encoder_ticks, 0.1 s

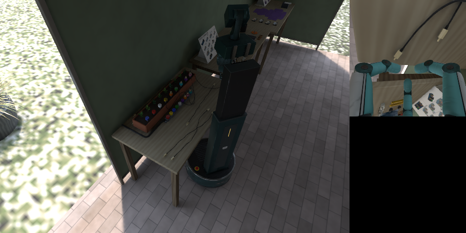R joints 40 31 66 -19 -98 -70, 473 -318 886, 39 9 -92, 80 47 38, 33, tips 0 -26 136, 21 12 136, -21 12 136. Torso joints 762. Base. Camera -1005 710 2154, 65 -20 -73, -31 -95 -1
2507,2406,2802,1837,931,1253,33,0,-26,136,21,12,136,-21,12,136,762,0,0,2048

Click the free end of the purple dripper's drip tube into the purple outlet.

2499,2409,2779,1823,936,1279,33,0,-26,136,21,12,136,-21,12,136,762,0,0,2048
